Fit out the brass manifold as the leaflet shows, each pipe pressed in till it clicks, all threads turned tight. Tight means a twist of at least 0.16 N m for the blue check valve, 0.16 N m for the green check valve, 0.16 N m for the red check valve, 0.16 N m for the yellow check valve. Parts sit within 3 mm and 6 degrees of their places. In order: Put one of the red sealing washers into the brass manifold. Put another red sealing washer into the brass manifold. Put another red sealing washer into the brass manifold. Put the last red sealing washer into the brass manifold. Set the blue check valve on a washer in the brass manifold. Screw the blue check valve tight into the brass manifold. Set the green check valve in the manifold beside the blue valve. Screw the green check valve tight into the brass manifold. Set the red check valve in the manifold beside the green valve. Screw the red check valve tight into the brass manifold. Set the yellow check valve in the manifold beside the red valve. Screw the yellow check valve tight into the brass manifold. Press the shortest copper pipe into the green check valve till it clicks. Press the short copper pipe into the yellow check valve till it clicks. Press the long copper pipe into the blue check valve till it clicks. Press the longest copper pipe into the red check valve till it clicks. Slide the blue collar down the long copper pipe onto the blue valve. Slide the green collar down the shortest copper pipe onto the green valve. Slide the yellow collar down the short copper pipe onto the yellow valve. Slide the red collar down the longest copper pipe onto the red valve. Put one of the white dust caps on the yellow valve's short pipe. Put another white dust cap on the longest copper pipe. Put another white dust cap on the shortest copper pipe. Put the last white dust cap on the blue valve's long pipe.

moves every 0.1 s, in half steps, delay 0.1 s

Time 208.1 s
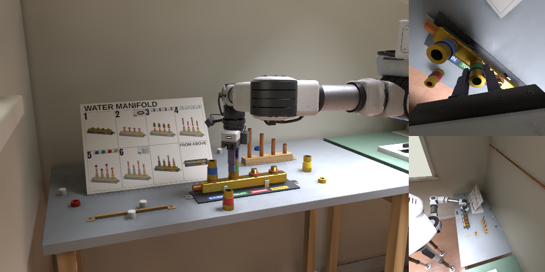C514 R519605541499600500534500594030e533535452

hold
hold
hold
hold
R499496502
R499476502
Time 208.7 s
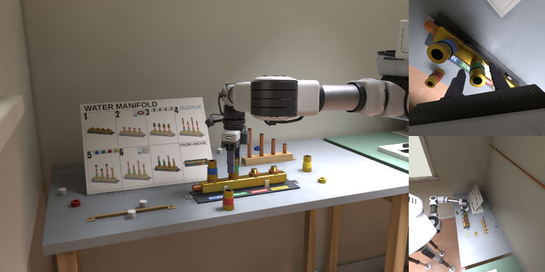C514 R519605540500600500534500594050e533535451

R501452498
R498430490500498500500
R496426478500496500500
R488450449500488500500
R484486422499478497500
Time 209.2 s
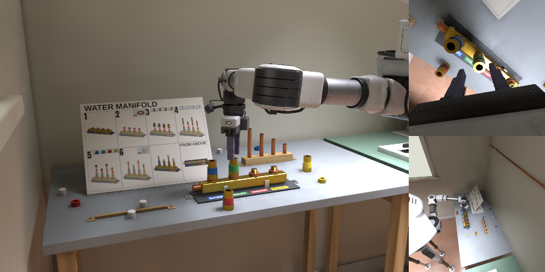C514 R518590537499600500532500595050e536527446

R479508409499474497500
R479518409500474500500
R481528414500474500500
R484536422500476500500
R489544447500480500500
